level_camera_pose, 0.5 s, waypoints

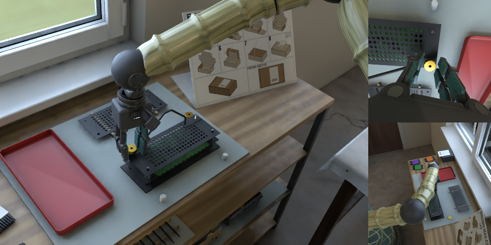R -66 706 693, 0 100 0, -87 0 -50, 35. Base. Camera 798, 6 66 75, 100 -9 0
R483676423500600500413500450035 B500500500

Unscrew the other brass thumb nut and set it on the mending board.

R483676423500600500416500554035
